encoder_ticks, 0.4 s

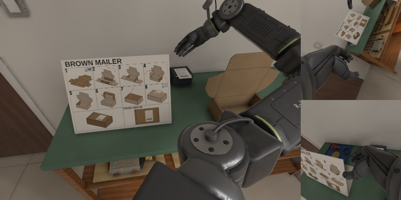R joints 75 126 -60 93 127 -72 41, 288 -581 283, 38 67 -64, 65 -69 -33, 39, tips 13 13 104, 17 65 105, 4 65 105, -10 66 102, -23 68 92. L joints 73 84 -65 118 -53 55 122, 435 241 171, 25 -23 -94, -15 95 -27, 40, tips 12 -13 104, 17 -66 105, 3 -66 106, -11 -66 102, -23 -68 92. Torso joints 596. Base. Head -57 41. Camera 97 -72 494, 40 -63 -66, -84 -54 0
2904,3477,1362,3104,3499,1234,2513,39,13,13,104,17,65,105,4,65,105,-10,66,102,-23,68,92,2880,3000,1309,3385,1444,2676,3431,40,12,-13,104,17,-66,105,3,-66,106,-11,-66,102,-23,-68,92,596,0,0,2048,1396,2519

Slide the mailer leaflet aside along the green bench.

2881,3453,1318,3171,3492,1328,2615,39,13,13,104,17,64,105,4,64,105,-10,66,102,-23,68,92,2881,2999,1310,3385,1444,2678,3433,40,12,-14,104,17,-65,105,3,-66,105,-11,-66,102,-23,-67,92,595,0,0,2048,1397,2519
